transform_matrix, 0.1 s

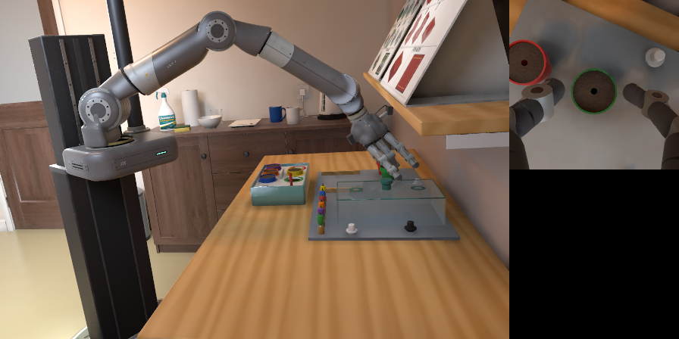R 619 609 71, 27 42 -87, 81 -59 -3, 62, tips 0 -43 176, 30 125 157, 0 42 178, -30 124 157. Base. Camera 1184 -564 422, -67 69 -26, 73 68 -9
matrix: 0.526 0.807 0.270 0.619 0.691 -0.590 0.418 0.609 0.497 -0.034 -0.867 0.071; gripper: 0.062; thumb: 0.000 -0.043 0.176; index: 0.030 0.125 0.157; middle: 0.000 0.042 0.178; ring: -0.030 0.124 0.157
base: 0.000 0.000 0.000

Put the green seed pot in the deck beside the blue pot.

matrix: 0.526 0.807 0.270 0.619 0.690 -0.590 0.419 0.609 0.497 -0.034 -0.867 0.065; gripper: 0.057; thumb: 0.000 -0.041 0.175; index: 0.030 0.123 0.158; middle: 0.000 0.039 0.178; ring: -0.030 0.124 0.158
